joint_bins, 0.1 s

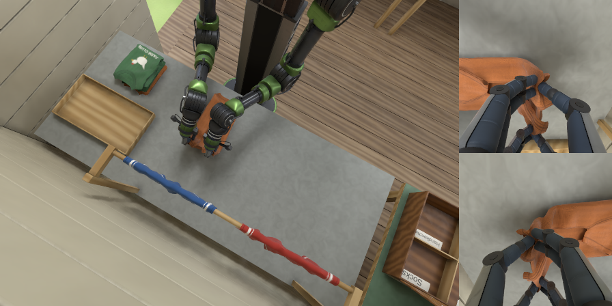R joints -24 8 98 -17 -65 -157, 565 -42 117, 8 1 -100, -100 -3 -8, 0, tips 0 -10 144, 12 2 146, -12 3 145. L joints -21 6 101 -17 -66 -156, 561 74 117, 8 0 -100, 100 3 8, 0, tips 0 13 145, 12 -5 147, -12 -4 146. Torso joints 716. Base. Camera 783 235 1157, -23 -8 -97, -50 86 5

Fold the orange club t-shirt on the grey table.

127 124 134 125 129 129 0 128 128 128 128 128 128 128 128 128 126 126 133 126 127 129 0 128 128 128 128 128 128 128 128 128 128 128 128 128
